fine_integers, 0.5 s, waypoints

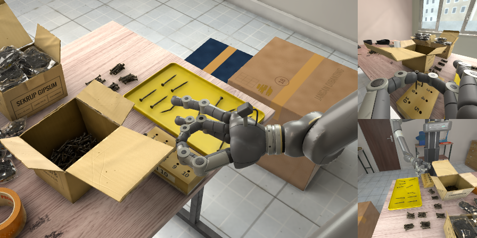R 521 -53 862, 65 74 -18, 75 -66 -1, 0, tips 0 -12 158, 30 96 176, 0 8 160, -30 95 176. Camera 107 292 1487, 54 -44 -72, -61 -79 4
52136,-5254,86177,-18919,-8388,-15743,0,0,-1229,15758,3035,9581,17559,0,756,16020,-3034,9493,17605

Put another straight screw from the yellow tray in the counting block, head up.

51908,-5392,83529,-18931,-8390,-15740,0,0,-829,15458,3034,9543,17576,0,356,15920,-3034,9475,17612
